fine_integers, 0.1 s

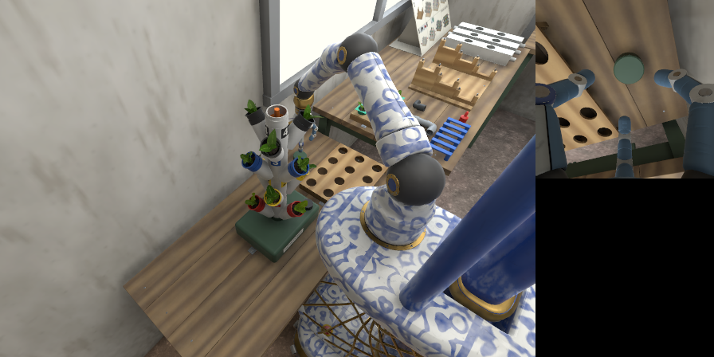R 535 -264 114, -1 0 -100, 58 -81 -1, 78, tips 0 -47 147, 40 23 147, -41 23 147. Base. Camera 15 505 980, 44 -47 -77, -75 -66 -3
53455,-26398,11381,-29858,-9577,140,7782,0,-4725,14651,4044,2348,14675,-4054,2321,14663,0,0,0

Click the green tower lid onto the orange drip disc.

53698,-26752,8354,-30011,-9338,74,7803,0,-4733,14649,4068,2369,14678,-4089,2332,14666,4,17,1
